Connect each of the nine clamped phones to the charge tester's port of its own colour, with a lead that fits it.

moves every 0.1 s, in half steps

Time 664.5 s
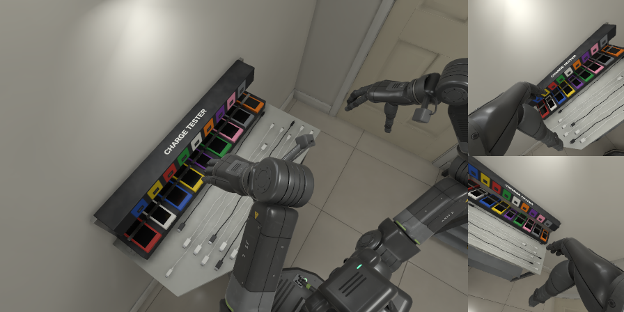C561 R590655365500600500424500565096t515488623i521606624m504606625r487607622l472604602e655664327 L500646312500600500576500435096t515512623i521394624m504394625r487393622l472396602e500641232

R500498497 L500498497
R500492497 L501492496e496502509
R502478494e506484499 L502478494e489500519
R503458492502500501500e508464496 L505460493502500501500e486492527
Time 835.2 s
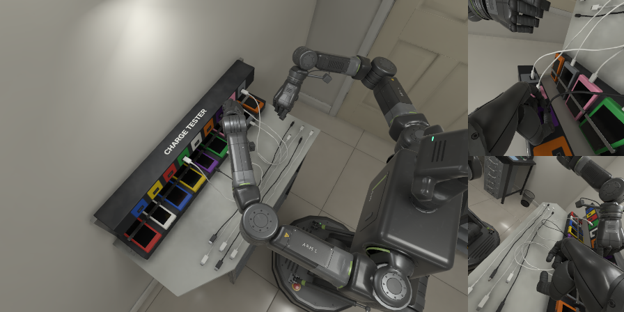C561 R548722417500600499445499416011t518529607i517565608m507543574r490541565l479539559e632693442 L488716410442572537442496418004t519467607i519441608m506455562r490457556l478458551e514681298

L493496499494500505500
L493496499496500505500
L493496499496500505500
hold
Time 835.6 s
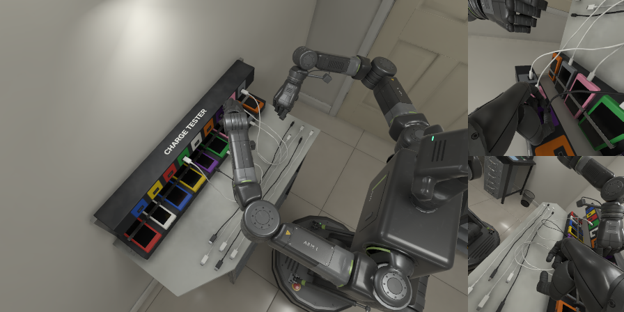C561 R548722417500600499445499416011t518529607i517565608m507543574r490541565l479539559e632693442 L488716410440572535442491419004t519467607i519441608m506455562r490457556l478458551e514679299

hold
L495496498499498503500
L495498498
L495498498504500500500
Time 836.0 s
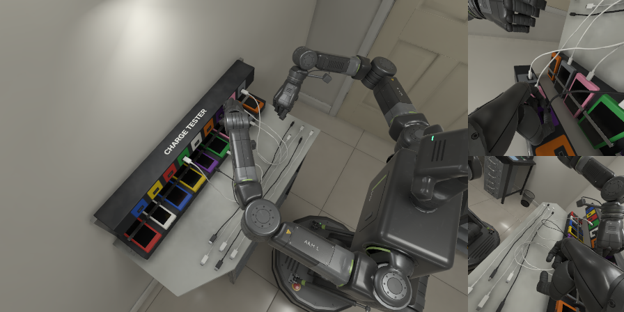C561 R548722417500600499445499416011t518529607i517565608m507543574r490541565l479539559e632693442 L488716410439572534443490419004t519467607i519441608m506455562r490457556l478458551e515679299

L495498498509500495500
L496498500511500495500
L496498500510500493500
L496496500505500497500
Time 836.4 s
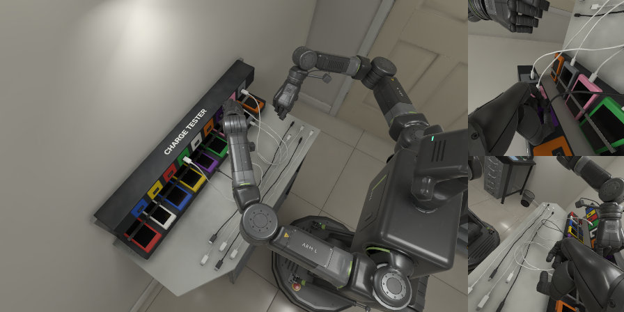C561 R548722417500600499445499416011t518529607i517565608m507543574r490541565l479539559e632693442 L488716410442572538442497418004t519467607i519441608m506455562r490457556l478458551e514681298

L496496500500500500500
L494496501497500504500
L494496501497500504500
hold
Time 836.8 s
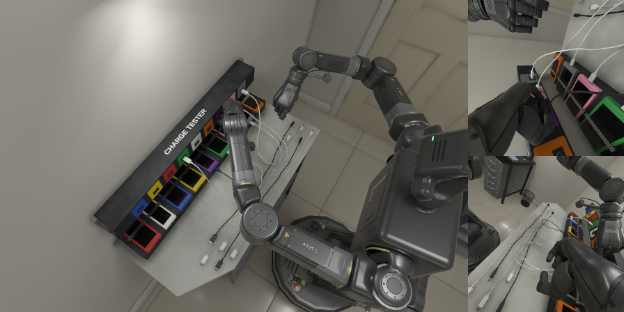C561 R548722417500600499445499416011t518529607i517565608m507543574r490541565l479539559e632693442 L488716410442572537442495419004t519467607i519441608m506455562r490457556l478458551e514681298

hold
L496498497500500500500t499480488i503518489
L498498496t500493497i501507497
L498500496t500501500i500499500
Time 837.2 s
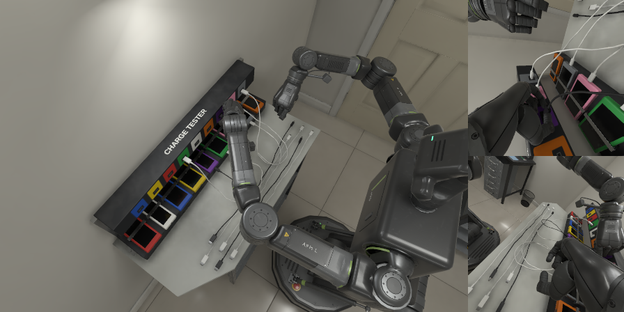C561 R548722417500600499445499416011t518529607i517565608m507543574r490541565l479539559e632693442 L488716410442572537442495419004t519467607i519441608m506455562r490457556l478458551e514681298

Lt501502500
L498498496t500503500i499498500
L502498495t500503500i500497500m500500501
L511498490504498500500t499503500i499495500m500501505r500501502l500501501
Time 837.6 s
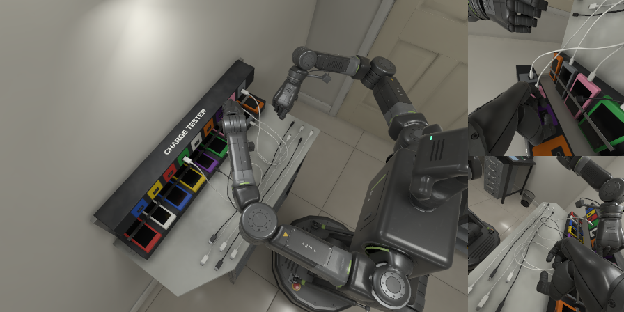C561 R548722417500600499445499416011t518529607i517565608m507543574r490541565l479539559e632693442 L487716410442572537442495419009t519470607i518438608m506455563r490457556l478458551e514681298

L519498484506496499500m500501506r500502506l501502506e490490480
L523500479508496498500m500500506r500502505l500502504e488488472
L523502479508496498500t499500500m500500506r500503505l501502504
L515502486m500500505r500502503l500501504
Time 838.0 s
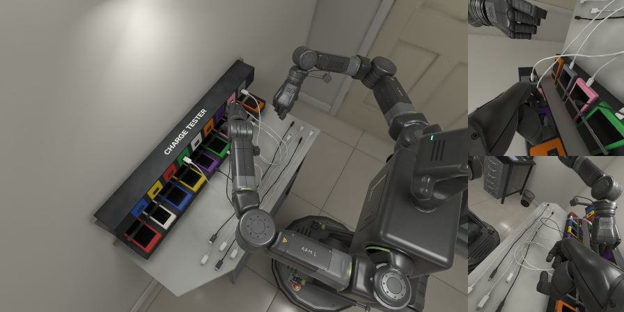C561 R548722417500600499445499416011t518529607i517565608m507543574r490541565l479539559e632693442 L491717407441571539444500417011t518472607i518435608m506456571r490460562l479461556e511679292

Lm500501504r500501503
hold
Lr500500502l500500502
Lm500500501r500500502
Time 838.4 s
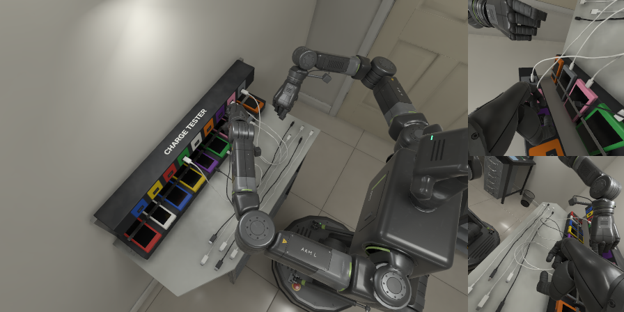C561 R548722418500600499445499416011t518529607i517565608m507543574r490541565l479539559e632693442 L491717407441571539445500417011t518472607i518435608m506457574r490461565l478461559e511679291

R497498490504502503500 L504496491r500499501
R487498480507506505500 L509492478r500499501
R475500463513512509500 L512488462
R462500447518518513500 L518484446
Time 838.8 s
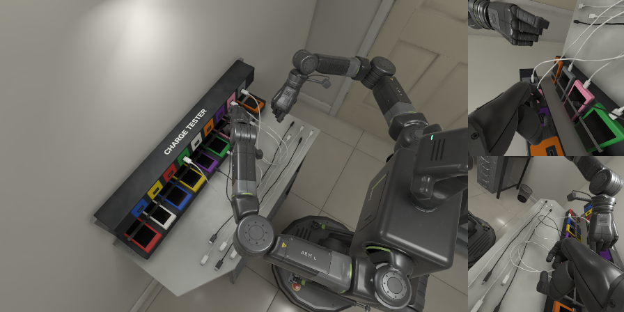C561 R545722414497600505441502419011t518529607i517565608m507543574r490541565l479539559e632693442 L493716403441571539445500417011t518472607i518435608m506457574r490460566l478461560e510678288

R453502434522522516500 L522482433
R448502428525526519500e462492497 L525478422
R444504425526526520500e450492494 L522478415e487478421
R442504426526526520500e439494491 L515480410e491482415
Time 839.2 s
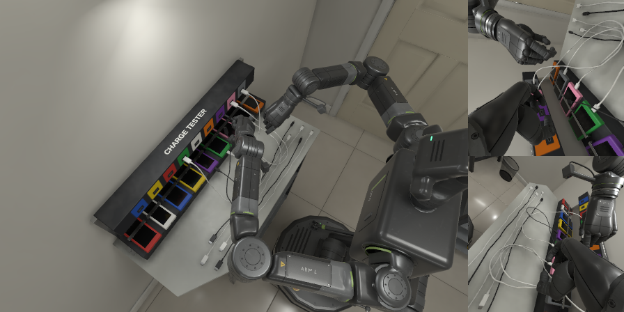C561 R534723401487597522428506431011t518529607i517565608m507543574r490541565l479539559e625692442 L497712388441570539445500417011t518472607i518435608m506457574r490460566l478461560e507674275

R442506431525526519500 L503484409e493488411
R440506434526526520500 L491490408e497494414
R437512442526526520500 L481496409
R431516452526526520500 L474496410
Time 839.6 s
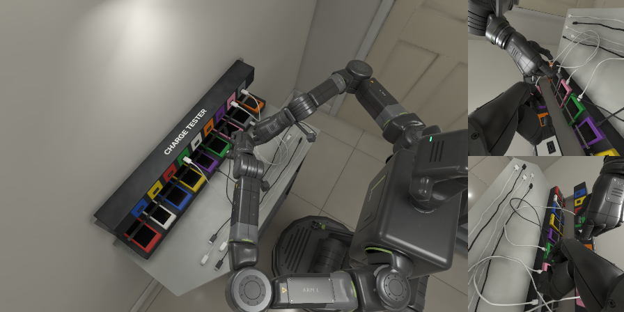C561 R524725392482591538418507443011t518529607i517565608m507543574r490541565l479539559e610692438 L496711374441570539445500417011t518472607i518435608m506457574r490460566l478461560e506673258

R422524470526526520500 L472496409
R415532492526526520500 L472496409
R410540517526526520500 L473496411
R408548535523524520500e446526460 L474496414e520510420
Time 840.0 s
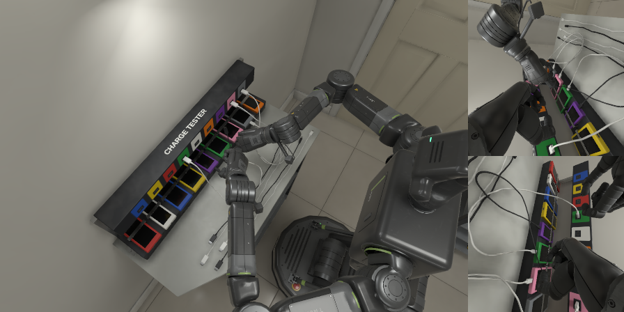C561 R506731390479579557408504461011t518529607i517565608m507543574r490541565l479539559e594696430 L489710354441571539445500417011t518472607i518435608m506457574r490460566l478461560e508675241

R414550551522520516500 L476498422e521508431
R425544560515516512500 L479496432e520508443
R446536561511510508500 L484498447e517512453
R465524556505506506500 L489498461e512510467
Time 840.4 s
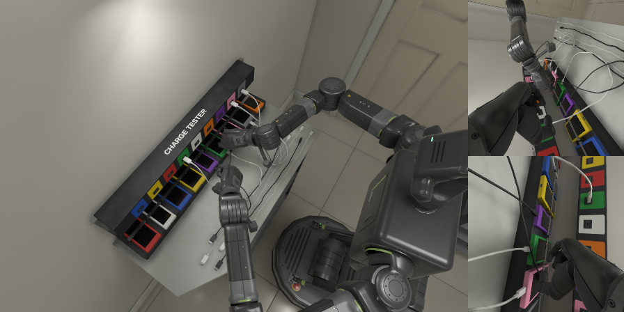C561 R492739401479572566405500470011t518529607i517565608m507543574r490541565l479539559e588700424 L485710342441571539444500417011t518472607i518435608m506457574r490460566l478461560e512677229

R483512542504502503500 L494498474e508506480
R495504525 Le504500494
hold
hold
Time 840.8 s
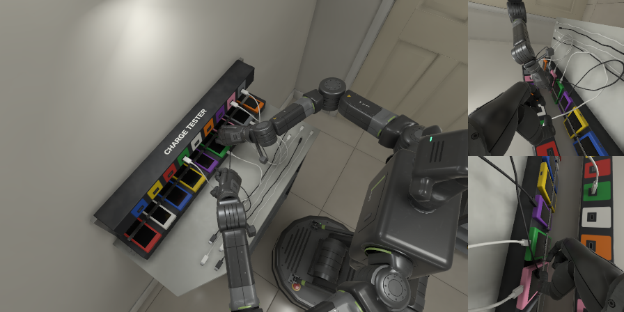C561 R491740405479571567404500470011t518529607i517565608m507543574r490541565l479539559e588701424 L484710340441571539445500417011t518472607i518435608m506457574r490460566l478461560e513677226

hold
R503498501
hold
L504498503
R504496503
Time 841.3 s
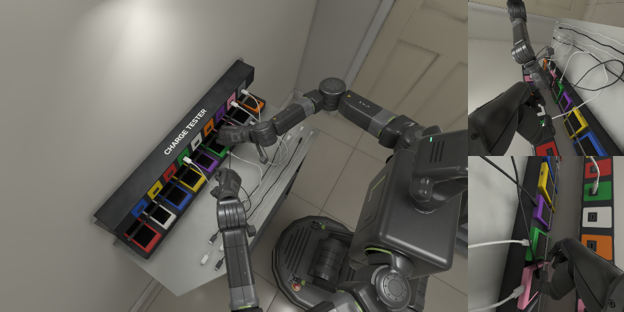C561 R491740405479571567404500470011t518529607i517565608m507543574r490541565l479539559e588701424 L484710340441571539445500417011t518472607i518435608m506457574r490460566l478461560e513677227

hold
R504498503
L503498501
hold
R503498501
R499502512
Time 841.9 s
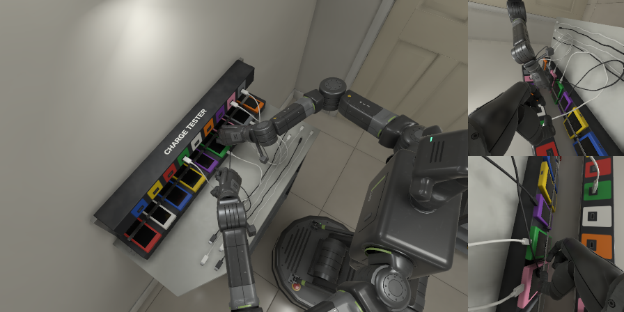C561 R491740405479571567404500470011t518529607i517565608m507543574r490541565l479539559e589701425 L484710340441571539445500417011t518472607i518435608m506457574r490460566l478461560e513677227

R496508522
R496514531500502500500 L503498501
R495518530
R497522524
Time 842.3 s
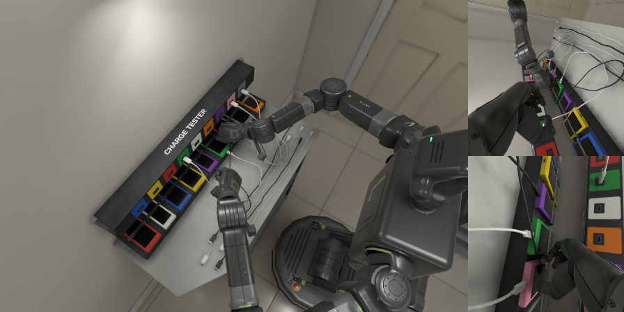C561 R489743411480571567404500471011t518529607i517565608m507543574r490541565l479539559e590702425 L484710340441571539445500417011t518472607i518435608m506457574r490460566l478461560e513677227

R497522517
R500514509
R502506504t500499500
hold
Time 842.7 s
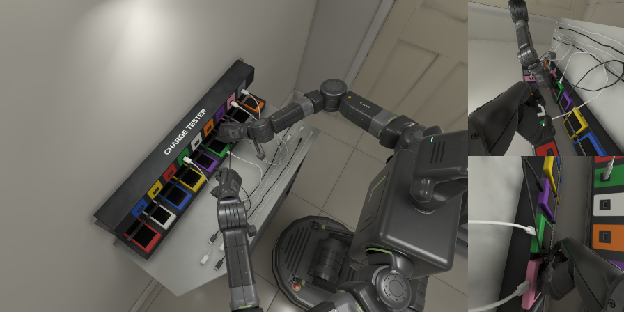C561 R489745412480571567404500471010t517529606i518565607m507543574r490541565l479539559e590703425 L485710340441571539445500417011t518472607i518435608m506457574r490460566l478461560e513677227

hold
Rt501501501i500498501
R502504504t501504501i501496501
hold
R504504503t501504500i501495500
R505504502i500495500
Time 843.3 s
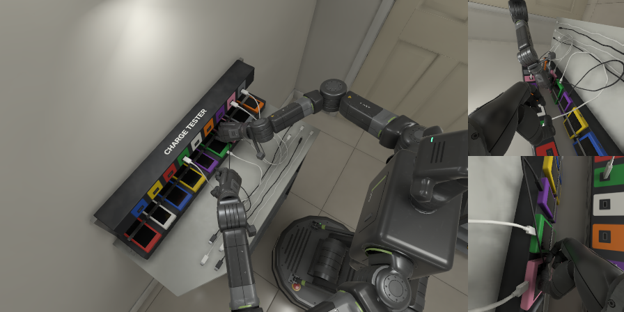C561 R489745412479571567404500471006t517532607i518562608m507543574r490541565l479539559e590703425 L485710340441571539445500417011t518472607i518435608m506457574r490460566l478461560e513677227

R505502502t500502500i500495500
R505500497t501500499i500498499
R506498495t501504497i501495497m500500497r500500498l500500498
R509494487t502509495i502492495r500500497
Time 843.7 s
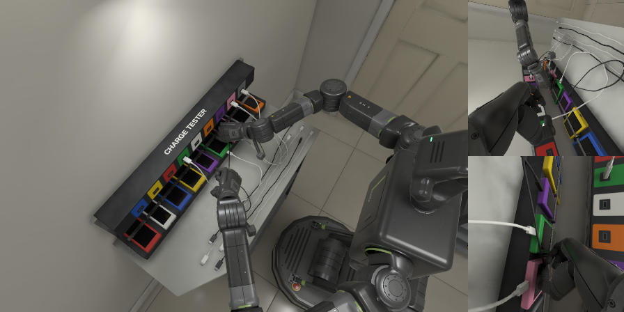C561 R489745412480571567404500471004t517532606i518560607m507543574r490541565l479539559e590703425 L484710340441571539445500417011t518472607i518435608m506457574r490460566l478461560e513677227

R511488481t501508496i501493496m500500497l501500497
R511480477t501506498i501494498m500500497r500500497
R510476475t500504498i501495498m500500497r500500497l501501497
R511474472m500500497
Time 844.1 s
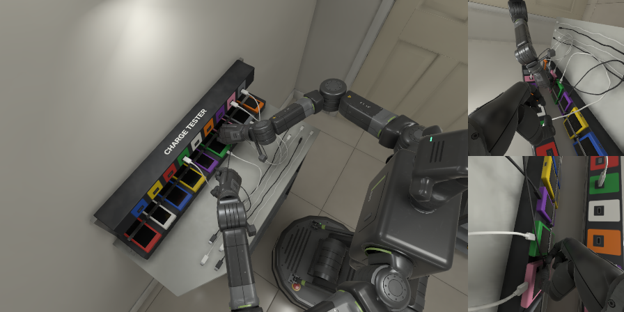C561 R490743409480571567404500471004t518533606i518560607m507543570r491541562l480539556e589703425 L485710340441571539445500417011t518472607i518435608m506457574r490460566l478461560e513677227

R512474471m500500497r499500497l500500498
R512476471m500500497l500500498
R511478472m500500497r500501497l500500498
R509482478
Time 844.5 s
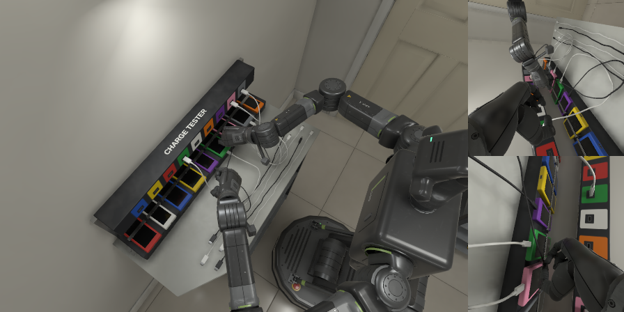C561 R492738402480571567404500471004t518533606i519560608m507543566r490541558l479540553e588701424 L484710340441571539445500417011t518472607i518435608m506457574r490460566l478461560e513677227

R508486485m500501497r500501498l500501498
R507492492
hold
Rm500501499r499501499l500501499
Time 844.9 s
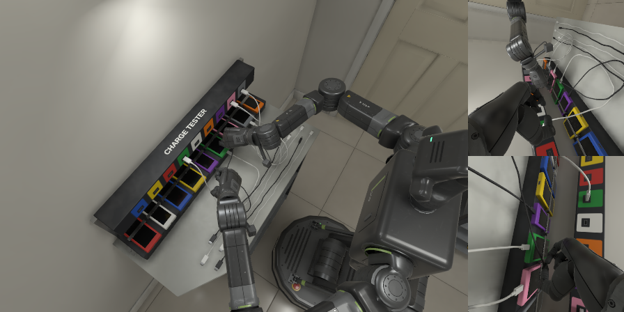C561 R493737400480571567404500471004t518533606i519560608m507544563r490541557l479541551e588701424 L484710340441571539445500417011t518472607i518435608m506457574r490460566l478461560e513677227

hold
hold
R508492498499494498500e509490509
R516484496496486497500e517484516
R526472494494476496500e532478528
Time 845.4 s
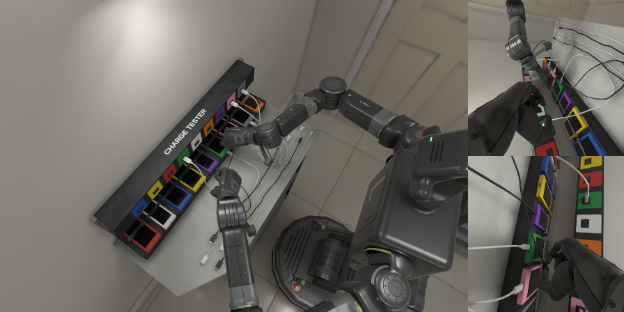C561 R494736400478572566405501468005t518533606i519560608m507545562r490542556l478542551e589699425 L484710340441571539445500417011t518472607i518435608m506457574r490460566l478461560e513677227

R532466493493468495500e541476533
R533462494492462493500
R529460496489460492500
R524460499489460492500t500505498r500501500
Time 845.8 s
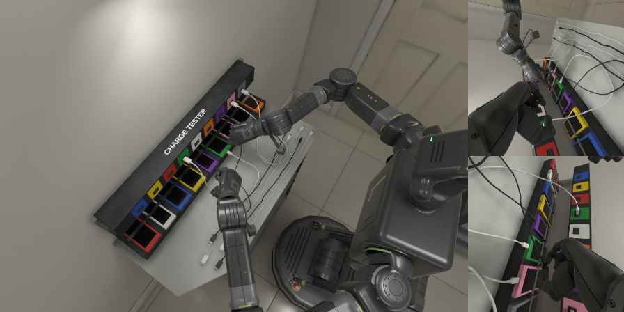C561 R499729398467576556415503447005t518533606i519560608m507545562r490542556l478542551e597695431 L485710340441571539445500417011t518472607i518435608m506457574r490460566l478461560e513677227

R520460503489460492500
R516458505489460492500
R514460506489460492500t500506497i501494497
R511460508492462493500t500507496i501492496
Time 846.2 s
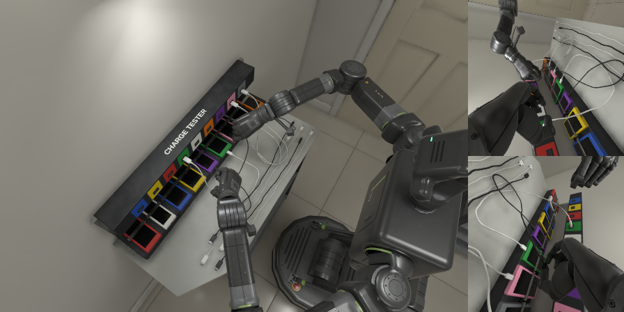C561 R502722398458581541432502427005t518533606i519560608m507545562r490543556l478542551e604690435 L485710340441571539445500417011t518472607i518435608m506457574r490460566l478461560e513677227

R508464507492466493500t500506497i501494497
R505472506493474495500t500505498
R504480503494480496500t500504498i501495498
R504490503
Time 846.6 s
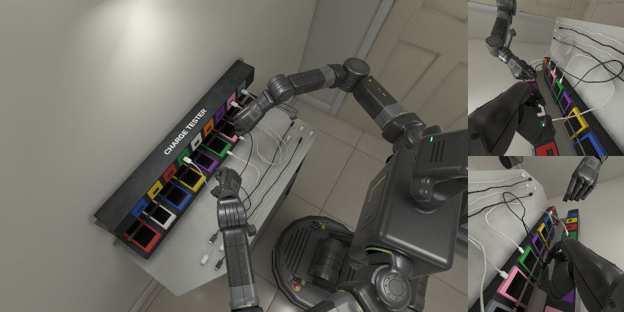C561 R502717399455584530445501416005t518533606i519560608m507545562r490543556l478542551e605688436 L485710340441571539445500417011t518472607i518435608m506457574r490460566l478461560e513677227

Ri500495498
hold
hold
hold
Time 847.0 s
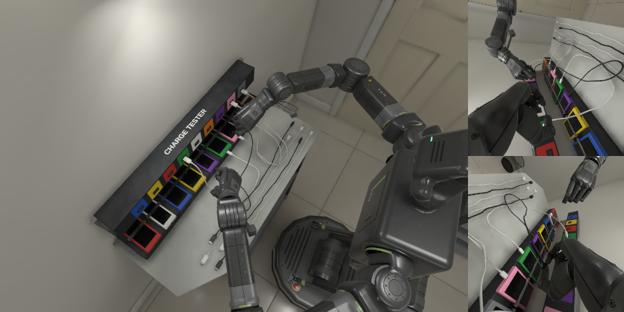C561 R503717399454584528448500414005t518533606i518560608m507545562r490543556l478542551e605689436 L485710340441571539445500417011t518472607i518435608m506457574r490460566l478461560e513677227

hold
R503498496
hold
hold
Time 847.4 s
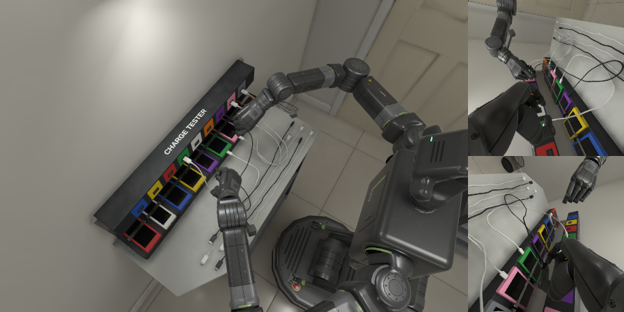C561 R503717399454585528448500415005t518533606i518560608m507545562r490543556l478542551e605689436 L485710340441571539445500417011t518472607i518435608m506457574r490460566l478461560e513677227

R502498499
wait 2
R492496506503500505500e497494499
R480496514507502510500
R471494522510504515500
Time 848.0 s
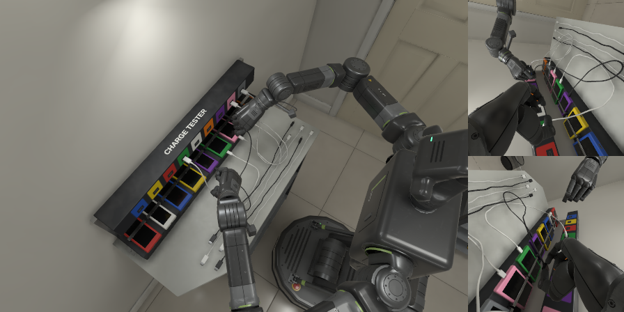C561 R501717400452583530448501415005t518533606i518560608m507545562r490543556l478542551e605688436 L485710340441571539445500417011t518472607i518435608m506457574r490460566l478461560e513677227

R468496521508504516500
R467496523508504516500
R467496523508504516500
R471494522508504512500
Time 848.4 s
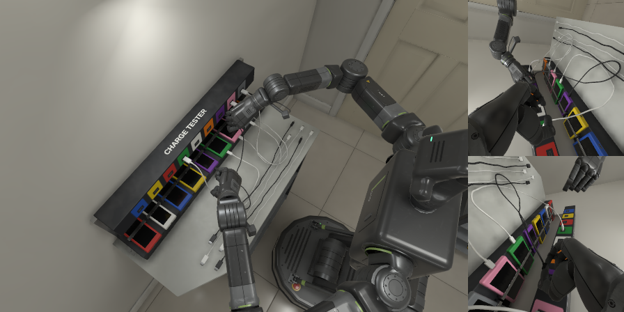C561 R494716405445576536445500416005t518533606i518560608m507545562r490543556l478542551e603689435 L485710340441571539445500417011t518472607i518435608m506457574r490460566l478461560e513677227

R477496516
R483496511502500504500
R488498508
R492498506
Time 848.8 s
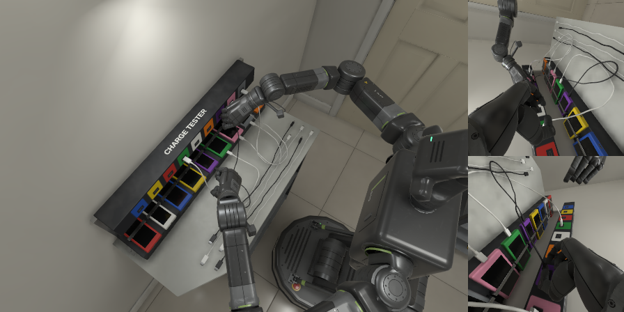C561 R490716407443573538445500417005t518533606i518560608m507545562r490543556l478542551e602690434 L485710340441571539445500417011t518472607i518435608m506457574r490460566l478461560e513677227

R494498505
hold
R497498504t499505498i501494497
Rt499506497i502493496
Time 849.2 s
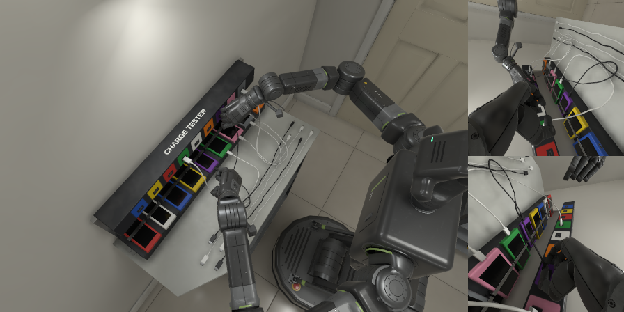C561 R489716408443573537445500416005t518533606i518560608m507545562r490543556l478542551e601690434 L485710340441571539445500417011t518472607i518435608m506457574r490460566l478461560e513677227

Rt499507497i502492496
Rt499509496i502491495
Rt499510495i501490495
Rt500510495
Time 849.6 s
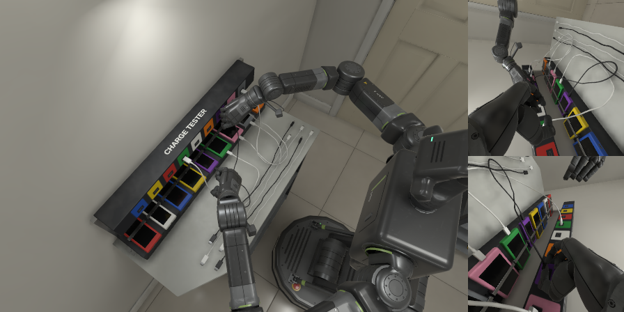C561 R489716408443573537445500417005t517533606i519560607m507545562r490543556l478542551e601690434 L485710340441571539445500417011t518472607i518435608m506457574r490460566l478461560e513677227

R502498499
R504498498i502489494
R506498499
R508498498t500509495i502491495
